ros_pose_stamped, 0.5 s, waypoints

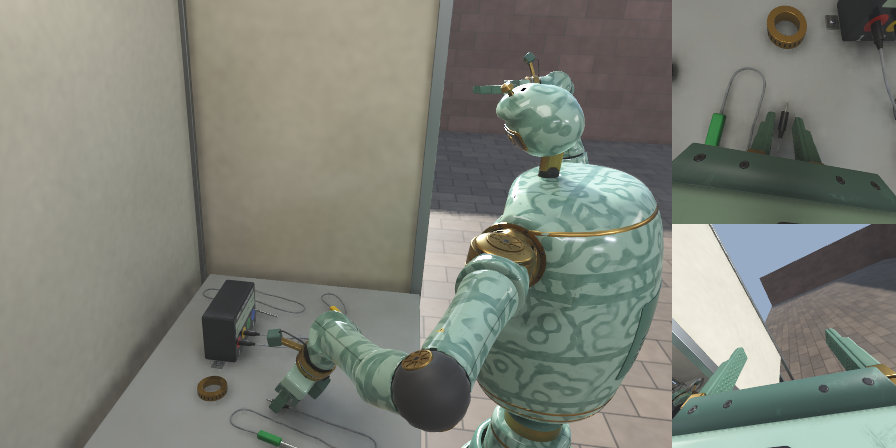R 395 -443 488, 86 51 -7, 49 -85 -16, 110. L 373 441 16, 51 11 -85, 20 -98 -1, 25. Base. Camera -154 1031 735, 52 -75 -41, -81 -58 3
right_pose: {position: {x: 0.3947, y: -0.4429, z: 0.4878}, orientation: {x: -0.719, y: -0.136, z: -0.641, w: 0.233}}
right_gripper: {position: 0.1100}
left_pose: {position: {x: 0.3729, y: 0.4406, z: 0.0162}, orientation: {x: -0.958, y: -0.094, z: -0.269, w: 0.030}}
left_gripper: {position: 0.0252}
base: {forward: 0.0000, left: 0.0000, turn_left: 0.000}

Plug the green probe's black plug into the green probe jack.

right_pose: {position: {x: 0.3945, y: -0.4431, z: 0.4880}, orientation: {x: -0.718, y: -0.136, z: -0.641, w: 0.233}}
left_pose: {position: {x: 0.3732, y: 0.4405, z: 0.0169}, orientation: {x: -0.958, y: -0.094, z: -0.269, w: 0.030}}
left_gripper: {position: 0.0002}
